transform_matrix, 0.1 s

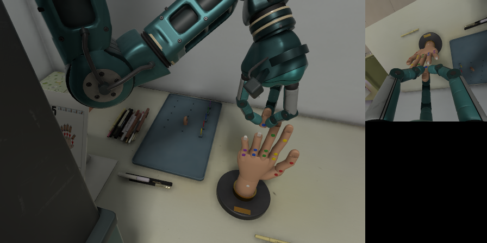R 195 -283 275, 3 -15 -99, 73 67 -8, 9, tips 0 -12 151, 12 7 152, -12 7 152. Base. Camera -163 -214 553, 72 19 -67, 28 -96 3
matrix: -0.678 0.735 0.026 0.195 0.724 0.673 -0.150 -0.283 -0.128 -0.083 -0.988 0.275; gripper: 0.009; thumb: 0.000 -0.012 0.151; index: 0.012 0.007 0.152; middle: -0.012 0.007 0.152
base: 0.000 0.000 0.000

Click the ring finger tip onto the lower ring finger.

matrix: -0.691 0.721 0.054 0.195 0.709 0.690 -0.142 -0.283 -0.140 -0.060 -0.988 0.271; gripper: 0.012; thumb: 0.000 0.007 0.140; index: -0.016 -0.007 0.131; middle: 0.016 -0.008 0.131
